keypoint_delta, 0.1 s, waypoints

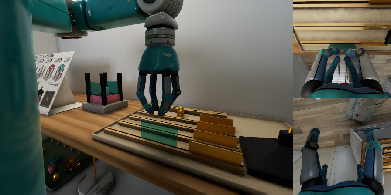R 369 -66 -113, 0 100 0, -15 0 99, 126, tips 0 -73 123, 72 0 123, 0 72 123, -72 0 123. L 26 84 279, 0 100 0, 96 0 28, 18, tips 0 16 123, 15 0 123, 0 -16 123, -16 0 123. Base. Head 51 12. Camera 984, 0 21 98, 100 0 0

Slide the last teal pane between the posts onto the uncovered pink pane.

R500500500501499500498500500 L500513501t500499500i499500500m500500500r500500500 B500500500 E499500
